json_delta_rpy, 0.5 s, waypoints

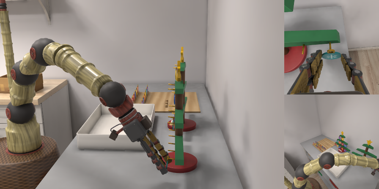R 575 -635 920, 52 -17 -83, -31 -95 0, 47. Base. Camera 351 -1554 1410, 17 95 -26, 98 -18 -3

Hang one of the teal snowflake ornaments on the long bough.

{"arm": {"position": {"x": 12.1, "y": -2.8, "z": -2.9}, "rotation": {"roll": -0.1, "pitch": -0.5, "yaw": 0.0}, "grip": 0.33}}
